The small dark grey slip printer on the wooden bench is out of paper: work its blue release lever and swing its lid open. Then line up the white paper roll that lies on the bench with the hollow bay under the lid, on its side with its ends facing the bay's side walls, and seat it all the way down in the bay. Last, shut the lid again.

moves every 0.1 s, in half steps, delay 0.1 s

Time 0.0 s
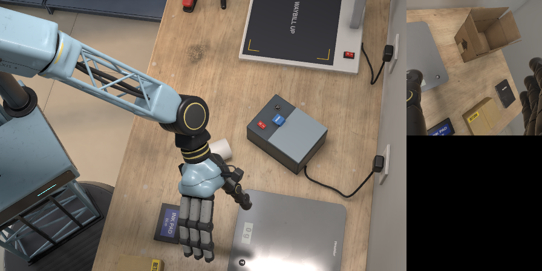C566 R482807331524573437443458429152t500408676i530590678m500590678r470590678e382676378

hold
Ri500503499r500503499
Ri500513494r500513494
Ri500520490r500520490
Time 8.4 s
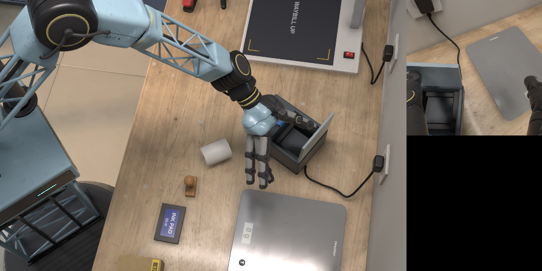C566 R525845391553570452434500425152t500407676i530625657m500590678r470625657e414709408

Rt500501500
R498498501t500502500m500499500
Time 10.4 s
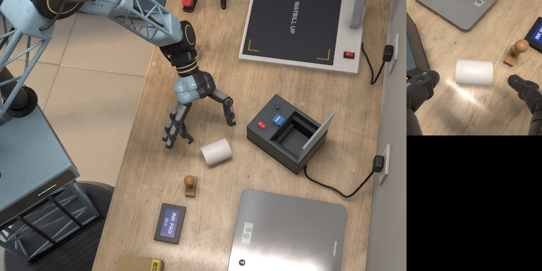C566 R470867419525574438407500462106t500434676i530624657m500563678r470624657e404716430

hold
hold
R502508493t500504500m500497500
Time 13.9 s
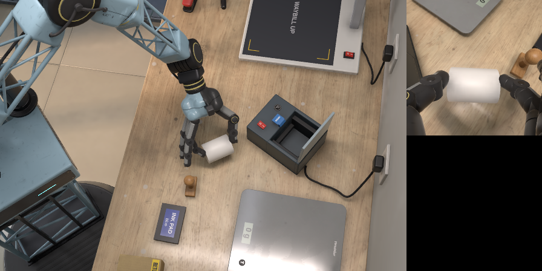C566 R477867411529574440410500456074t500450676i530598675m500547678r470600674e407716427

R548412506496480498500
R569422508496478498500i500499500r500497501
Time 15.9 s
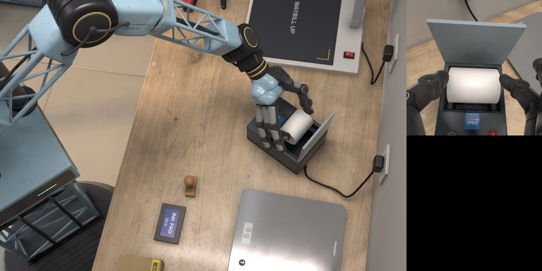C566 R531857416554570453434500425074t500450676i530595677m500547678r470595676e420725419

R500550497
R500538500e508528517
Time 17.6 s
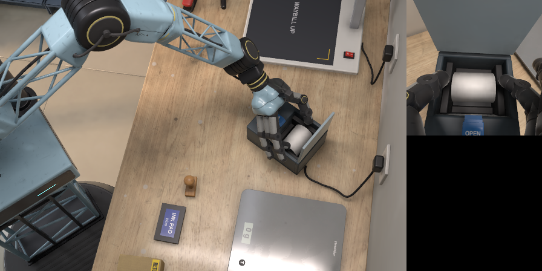C566 R531867416555569453434500424077t500449676i530595677m500549678r470595676e422732422

R500484500t500486500i500520488m500510500r500520489
R500488500t500486500i500520487m500510500r500520488
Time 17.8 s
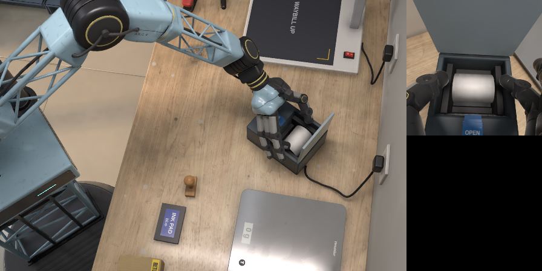C566 R531866415555569453434500424086t500444676i530603673m500553678r470603673e422731421

Ri500516489r500515489
Ri500511492r500510492
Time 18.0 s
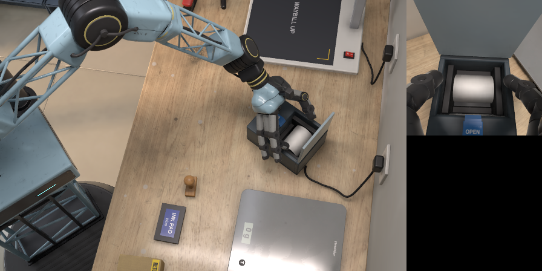C566 R532865415554569453434500424103t500434676i530617663m500560678r470617663e422730421

Rt500500499i500507495r500507494
R497498500t500505500i500503497m500498500
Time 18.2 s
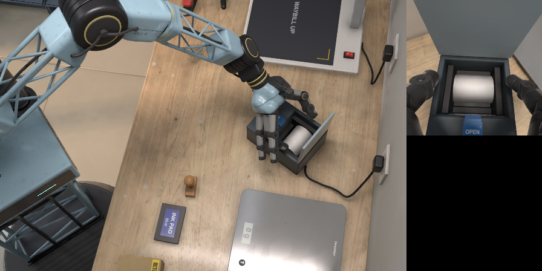C566 R532865416554569453434500424105t500433676i530623659m500561678r470621660e422730421

R499486498t500508500m500494500
R502468499t500510500m500491500
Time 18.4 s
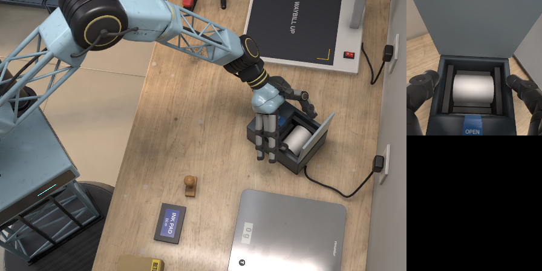C566 R531864415554569453435500424099t500437676i530622660m500559678r470624658e422730421

R506442495t500511500m500490500r500501499
R510422493m500489500e483452475
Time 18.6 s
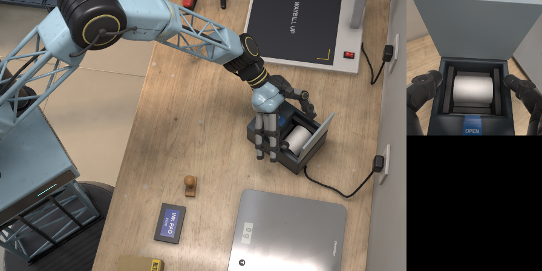C566 R532859415555569453435500424086t500443676i530621660m500552678r470624657e421726419

R515412486t500506500m500489500e483450468
R523412480501500502500t500506500m500488500e486454463
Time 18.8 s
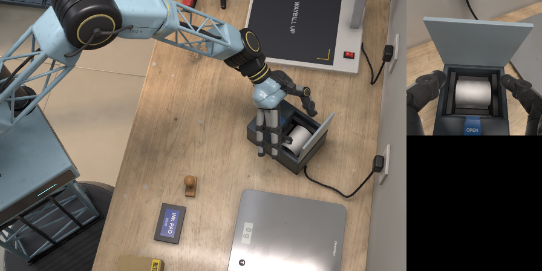C566 R533852415555569453435500424078t500446676i530621660m500547678r470624657e419721416

R534418469t500508500m500488500
R545428460t500510500m500495500
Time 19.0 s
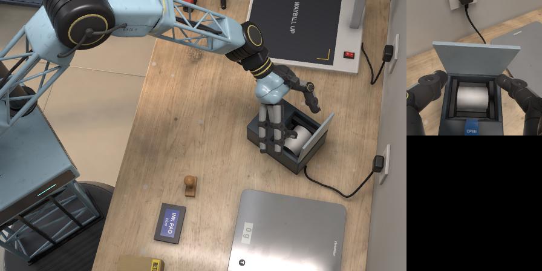C566 R536843412554570453435500424068t500449676i530621660m500540678r470625657e418717411

R550452454t500511500m500495500
R552476453t500512500m500496500
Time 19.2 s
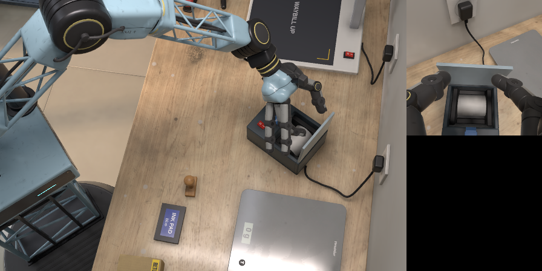C566 R541836408554570453435500424058t500455676i530621660m500536678r470625657e419716407

R545504460t500503499i500503497m500493499r500499501
R534524472t500511497i500501499m500480495r500495505
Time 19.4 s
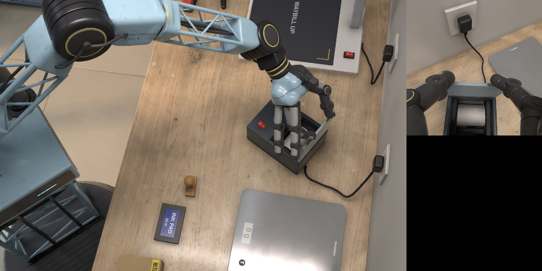C566 R546834403554570453434500424049t500461676i530621661m500534678r470625657e422718404

R511540489t500503500i500504496m500500501r500501500e516528511
R492542506t500505500i500504496m500497500r500500499
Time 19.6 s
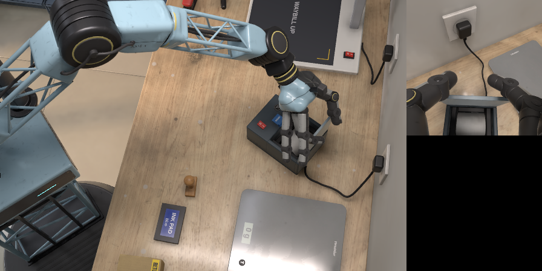C566 R549838401554570453434500424035t500465675i530619662m500523676r470623659e424721404

R466528528t500499501i500505496m500509502r500502498
R452512539r500503498
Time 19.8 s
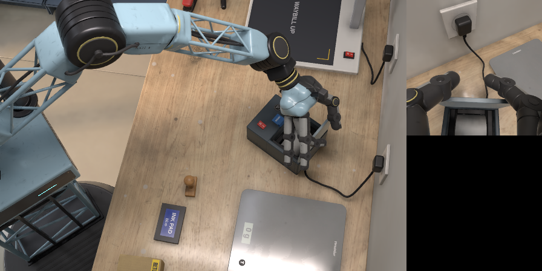C566 R547842403554570453435500424037t500466675i530620661m500527677r470621660e424721407

R442510549m500506501
R442518552i500504496r500502498
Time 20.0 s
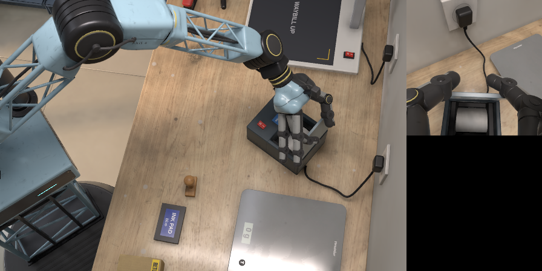C566 R542843406554570454435501424042t500466676i530622660m500531678r470623658e421719410

R445528550m500501500r500501499e477500543
R448538545i500503497
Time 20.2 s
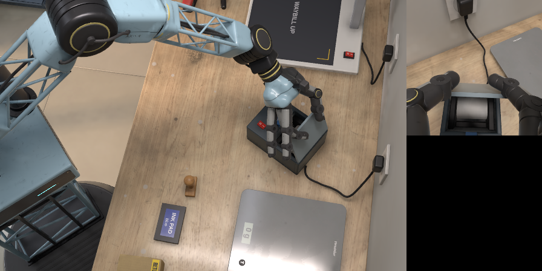C566 R535846413554570453435500424044t500465676i530622660m500532678r470625657e418719414

R455550540i500504496
R463556534
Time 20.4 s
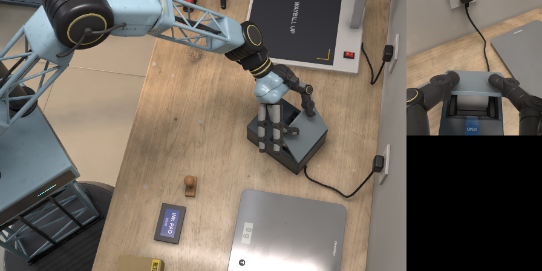C566 R530851417554570453435500424044t500465676i530622660m500532678r470625657e417721418

R471556522
R479550516
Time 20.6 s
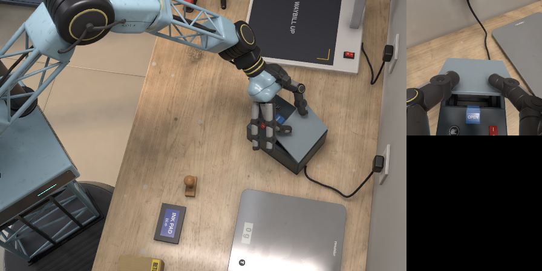C566 R527857420554570453435500424044t500465676i530622660m500532678r470625657e417724421

R489538509
R494528505e502520519
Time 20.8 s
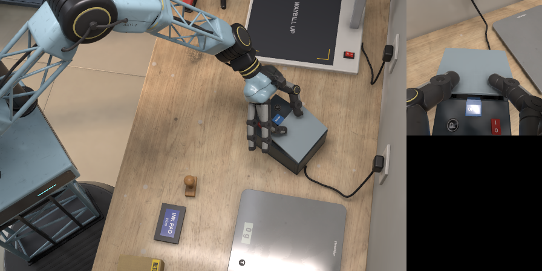C566 R526861421554570453434500424044t500465676i530622660m500532678r470625657e418726423

R495522504e501514514
R497520502
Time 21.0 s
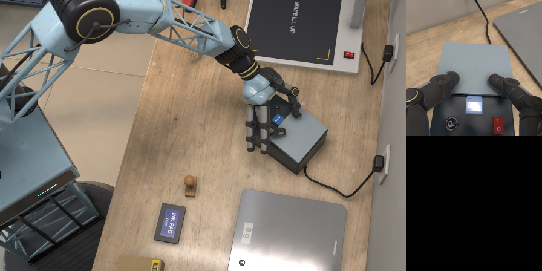C566 R525864422554570453435500424044t500465676i530622660m500532678r470625657e418728424

R499520498500500500500
R499518498
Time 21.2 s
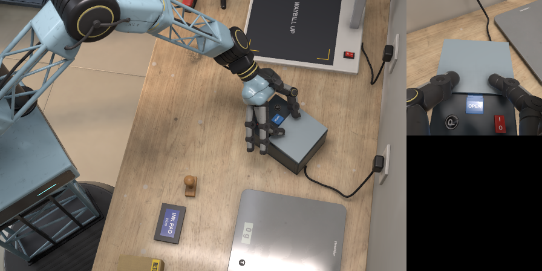C566 R525866422554570453434501424044t500465676i530622660m500532678r470625657e419729425

R499510498
hold
